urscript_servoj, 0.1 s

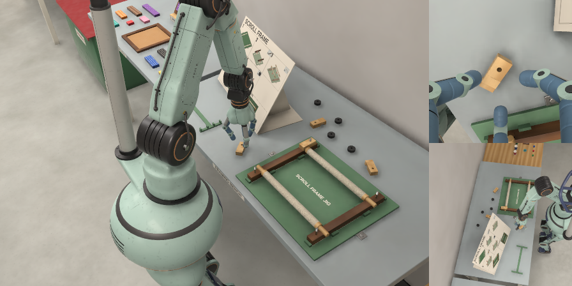R joints -24 25 135 -8 16 80, 307 140 58, 0 0 -100, 67 -75 0, 50, tips 0 -33 147, 28 17 146, -28 17 147. Torso joints 314. Base. Camera -274 -829 1047, 33 67 -66, 86 -51 -10
servoj([-0.4186, 0.4330, 2.3544, -0.1343, 0.2832, 1.3887])
rq_move(165)
set_thumb([0.000, -0.033, 0.147])
set_index([0.028, 0.017, 0.146])
set_middle([-0.028, 0.017, 0.147])
set_torso([0.314])
set_base([0.000, 0.000, 0.0000])

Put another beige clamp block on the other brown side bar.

servoj([-0.4185, 0.4394, 2.3561, -0.1413, 0.2726, 1.4024])
rq_move(166)
set_index([0.028, 0.016, 0.146])
set_middle([-0.028, 0.016, 0.146])
